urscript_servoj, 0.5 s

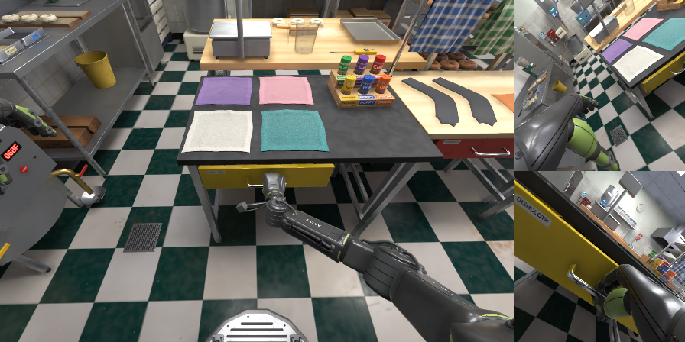R joints 33 13 -66 71 -30 -51 85, 586 -41 735, 45 -1 -89, 89 1 45, 0, tips 16 44 122, 24 53 125, 5 49 124, -9 41 57, -21 40 52. L joints -2 79 36 121 81 -92 25, 381 416 1127, 0 0 -100, -100 0 0, 96, tips 15 12 123, 21 -106 124, 4 -106 125, -13 -107 122, -28 -104 102. Torso joints 445. Base. Head 0 50. Camera 104 3 1409, 64 0 -77, 0 -100 0
servoj([0.5813, 0.2227, -1.1587, 1.2327, -0.5322, -0.8867, 1.4789]) # right
rq_move(255) # right
set_thumb([0.016, 0.044, 0.122]) # right
set_index([0.024, 0.053, 0.125]) # right
set_middle([0.005, 0.049, 0.124]) # right
set_ring([-0.009, 0.041, 0.057]) # right
set_little([-0.021, 0.040, 0.052]) # right
servoj([-0.0270, 1.3870, 0.6272, 2.1167, 1.4188, -1.5978, 0.4320]) # left
rq_move(0) # left
set_thumb([0.015, 0.012, 0.123]) # left
set_index([0.021, -0.106, 0.124]) # left
set_middle([0.004, -0.106, 0.125]) # left
set_ring([-0.013, -0.107, 0.122]) # left
set_little([-0.028, -0.104, 0.102]) # left
set_torso([0.445])
set_base([0.000, 0.000, 0.0000])
set_head([-0.0004, 0.8711])

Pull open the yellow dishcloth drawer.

servoj([0.4543, 0.2988, -1.1654, 1.4730, -0.5933, -1.0171, 1.4573]) # right
set_thumb([0.020, 0.074, 0.105]) # right
set_index([0.020, 0.036, 0.117]) # right
set_middle([0.005, 0.036, 0.115]) # right
set_ring([-0.010, 0.043, 0.056]) # right
set_little([-0.021, 0.041, 0.051]) # right
servoj([-0.0275, 1.3831, 0.6294, 2.1177, 1.4173, -1.6002, 0.4305]) # left
set_base([0.000, 0.000, -0.0003])
